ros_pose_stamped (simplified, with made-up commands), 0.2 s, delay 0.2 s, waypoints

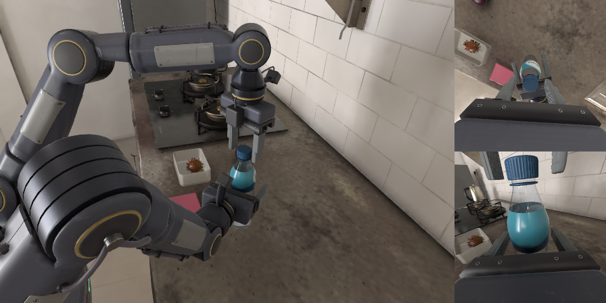R 573 109 111, 69 71 -14, 72 -70 0, 87. L 558 94 221, 0 1 -100, 44 -90 0, 60. Camera 348 -425 586, 26 79 -55, 95 -30 2
right_pose: {position: {x: 0.5727, y: 0.1093, z: 0.1107}, orientation: {x: -0.696, y: -0.295, z: -0.604, w: 0.252}}
right_gripper: {position: 0.0875}
left_pose: {position: {x: 0.5579, y: 0.0941, z: 0.2213}, orientation: {x: -0.974, y: -0.227, z: -0.002, w: 0.003}}
left_gripper: {position: 0.0604}

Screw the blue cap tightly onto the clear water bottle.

right_pose: {position: {x: 0.5709, y: 0.1080, z: 0.1112}, orientation: {x: -0.697, y: -0.295, z: -0.602, w: 0.254}}
left_pose: {position: {x: 0.5581, y: 0.0941, z: 0.2256}, orientation: {x: -0.976, y: -0.219, z: -0.005, w: 0.001}}
